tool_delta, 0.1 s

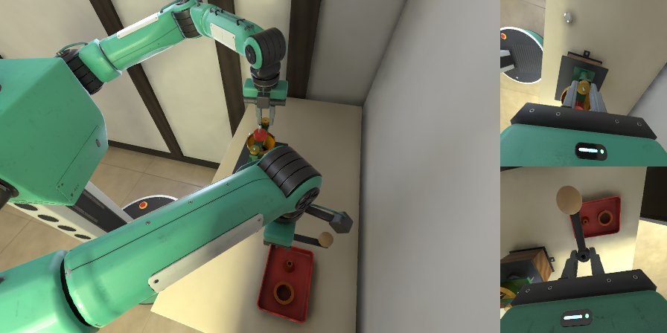R 35 472 174, 0 100 0, -27 0 -96, 23. L 16 455 512, -1 100 0, 98 1 -19, 24. Base. Camera 1474, -5 80 60, 100 6 0

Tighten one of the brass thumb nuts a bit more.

R500500500500500500477 L500500500500499513514 B500500500
